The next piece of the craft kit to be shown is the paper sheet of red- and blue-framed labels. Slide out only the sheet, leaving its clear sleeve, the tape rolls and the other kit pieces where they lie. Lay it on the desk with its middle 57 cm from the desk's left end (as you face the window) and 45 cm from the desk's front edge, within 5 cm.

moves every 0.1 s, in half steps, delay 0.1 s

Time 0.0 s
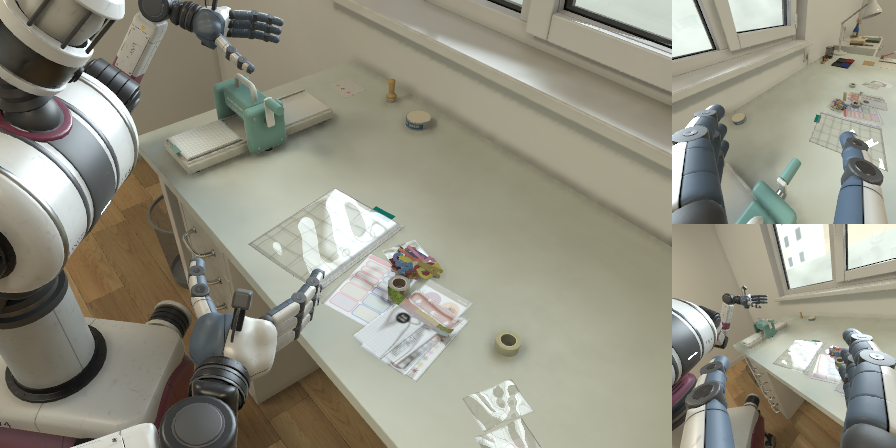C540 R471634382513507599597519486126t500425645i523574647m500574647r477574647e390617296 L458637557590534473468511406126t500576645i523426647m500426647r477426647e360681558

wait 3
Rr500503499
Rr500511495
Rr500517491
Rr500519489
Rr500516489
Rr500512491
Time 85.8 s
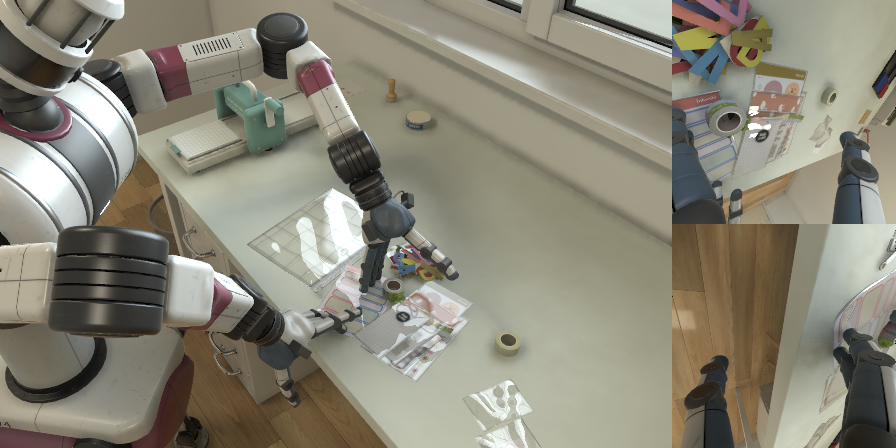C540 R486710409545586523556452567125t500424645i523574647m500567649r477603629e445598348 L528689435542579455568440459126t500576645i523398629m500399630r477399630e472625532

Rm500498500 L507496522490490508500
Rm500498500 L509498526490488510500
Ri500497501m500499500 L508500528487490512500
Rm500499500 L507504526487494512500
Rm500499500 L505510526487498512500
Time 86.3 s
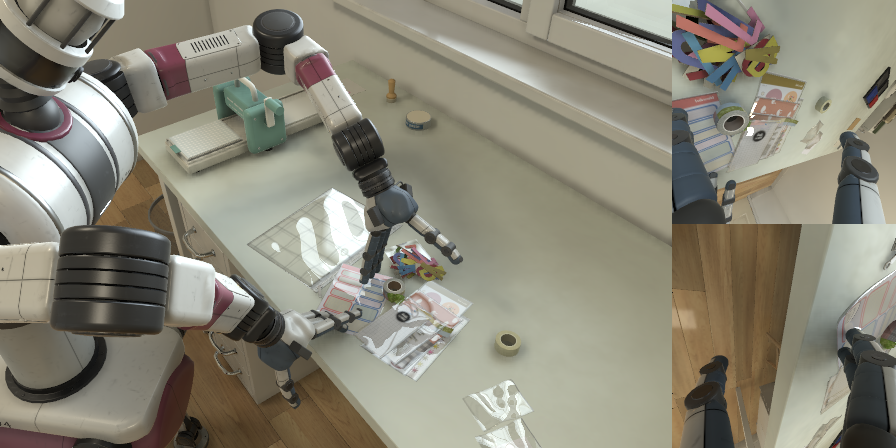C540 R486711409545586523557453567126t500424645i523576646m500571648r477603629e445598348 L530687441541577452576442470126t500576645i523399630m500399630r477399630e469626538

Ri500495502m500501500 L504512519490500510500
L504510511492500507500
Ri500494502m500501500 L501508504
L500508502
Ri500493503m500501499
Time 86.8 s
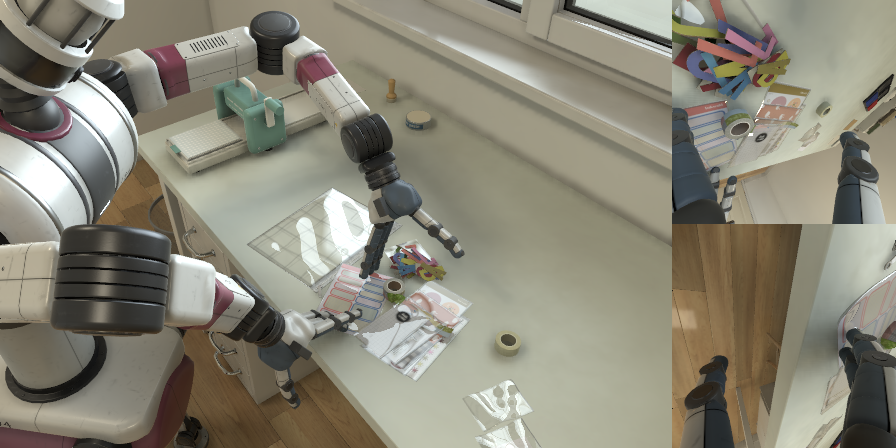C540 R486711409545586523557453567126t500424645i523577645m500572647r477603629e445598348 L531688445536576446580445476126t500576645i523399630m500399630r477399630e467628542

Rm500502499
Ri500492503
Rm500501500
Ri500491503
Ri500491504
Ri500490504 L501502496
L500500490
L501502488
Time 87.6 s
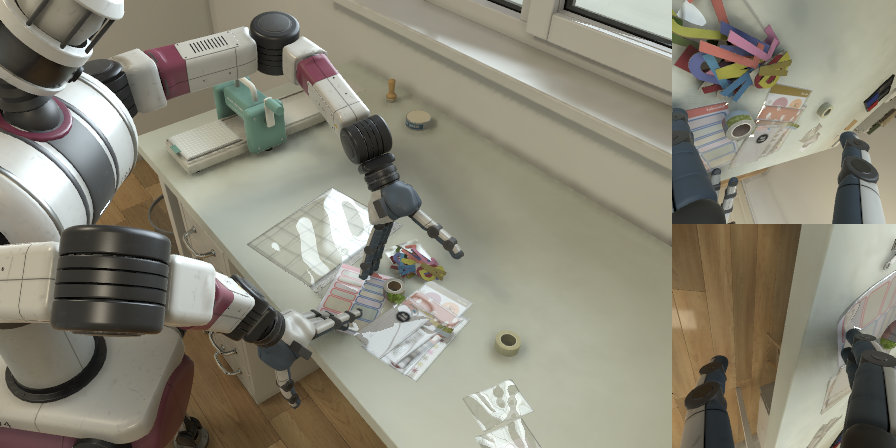C540 R486711409545586523557453567126t500424645i523576646m500574647r477603629e445598348 L530689445536576446580445476126t500576645i523399630m500399630r477399630e467628542

Ri500489504 L499504494
L500508498
Ri500488504 L502510500
L502512498
Ri500488505 L502512498
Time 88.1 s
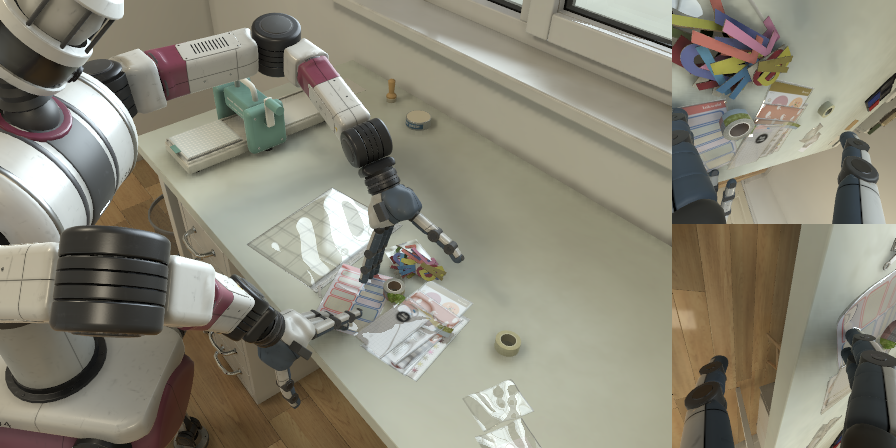C540 R486711409545586523557453567126t500424645i523576646m500574647r477603629e445598348 L530690443536576446580445476126t500576645i523398630m500399630r477399630e468629540

Ri500488505 L502514498i500502501
Ri500487505 Li500503502
Li500504503
Li500504504
Ri500486504 Li500504504
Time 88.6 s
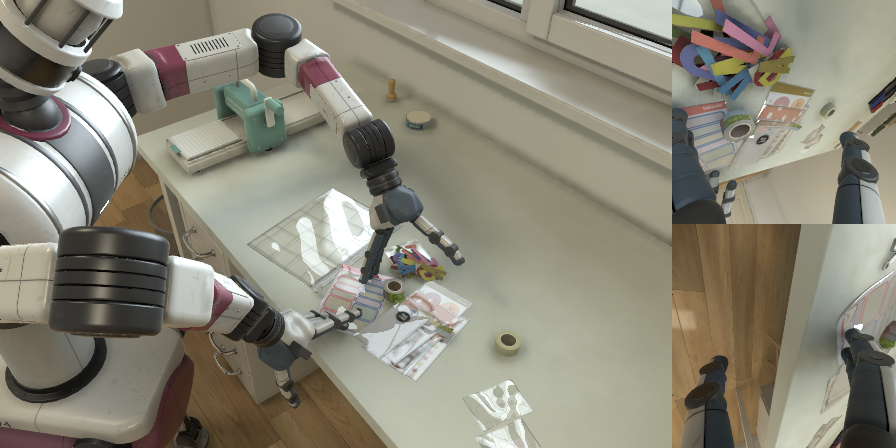C540 R486710409545586523557452567126t500424645i523576646m500574647r477603629e445598348 L531690443535577447581447475126t500576645i523399630m500399630r477399630e468629539

Li500505504
Ri500485504 Li500504504
hold
hold
Ri500485505 Li500503502
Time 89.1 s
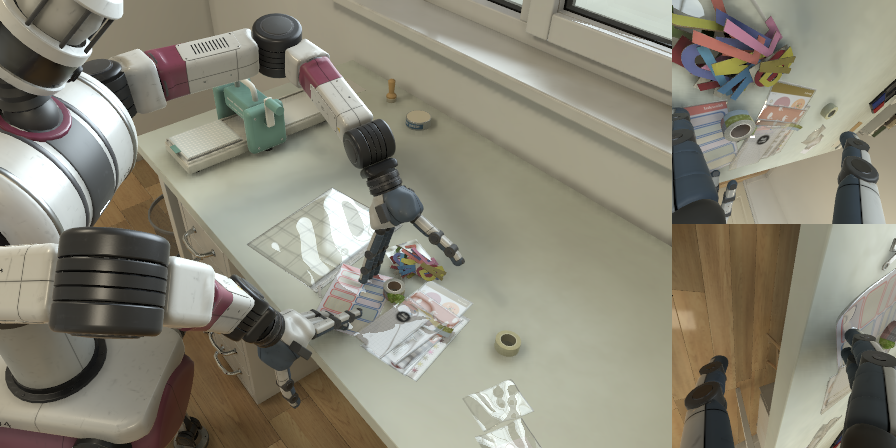C540 R486711409545586523557452567126t500424645i523575646m500574647r477603629e445598348 L530690443534578447581447474126t500576645i523399631m500399630r477399630e469629539

Li500497497
Ri500485505 Li500495495
Ri500484505 Li500498497
Li500499499
hold
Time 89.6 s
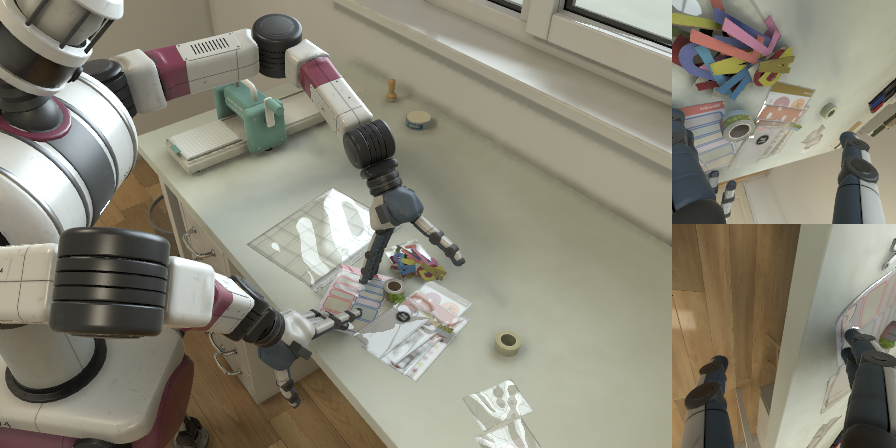C540 R486710409545586523557452567126t500424645i523575646m500574647r477603629e445598348 L531690443535577447581447475126t500576645i523397628m500399630r477399630e469629539

Ri500484506 Li500501501
Li500503503
Ri500483506 Li500505505
hold
Li500507506
Li500504503
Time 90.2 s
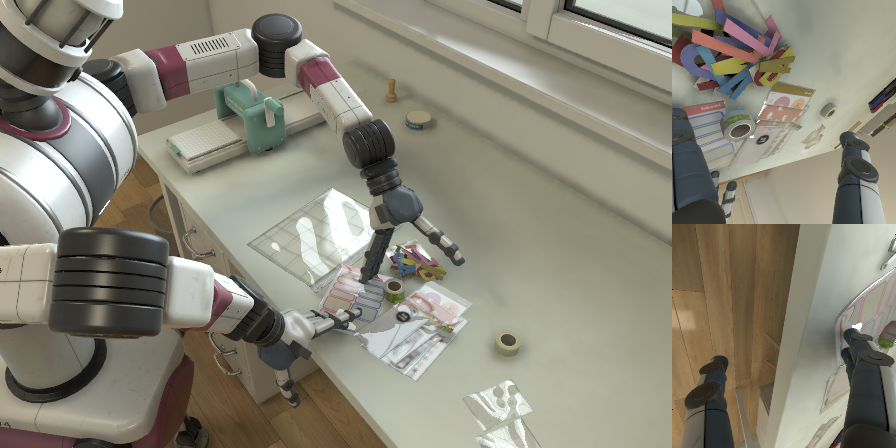C540 R486710409545586523557452567126t500424645i523574647m500574647r477603629e445598347 L530690443535577447581447475126t500576645i523398630m500399630r477399630e468629539

Li500501500
Ri500483505
R498502498 Li500502501
R498496498 Li500503503
R505492495497488503500i500484504 Li500505504
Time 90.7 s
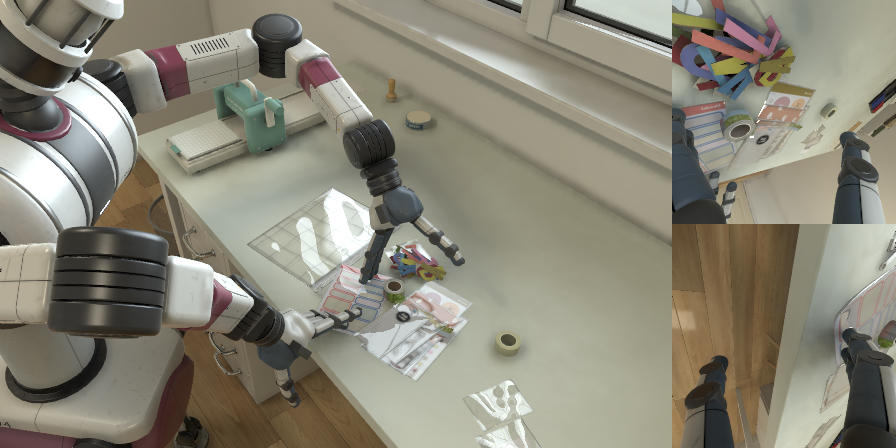C540 R486710409545586523557452567126t500424645i523572648m500574647r477603629e445598347 L531690443534577447581447475126t500576645i523398629m500399630r477399630e469629539

R513490488499474504500i500487503
R520494484501468504500i500491502 Li500505504
R523500480501468504500i500496501
R516506485501476504500i500501500
R508512492500486502500i500503499
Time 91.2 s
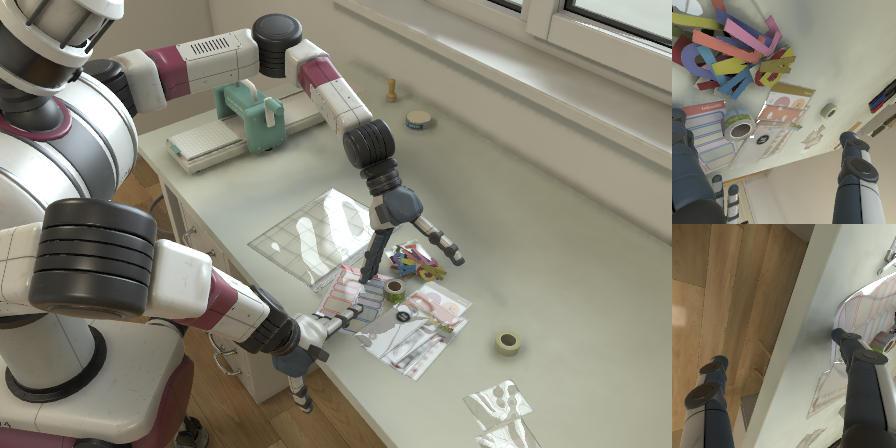C540 R489708406536587533542453578126t500424645i523562650m500574647r477603629e443592349 L530690443535577447581447475126t500576645i523398629m500399630r477399630e468629539

R502516498i500505499
R502516500i500505499
R502514500i500503499
R502514500i500502499
hold
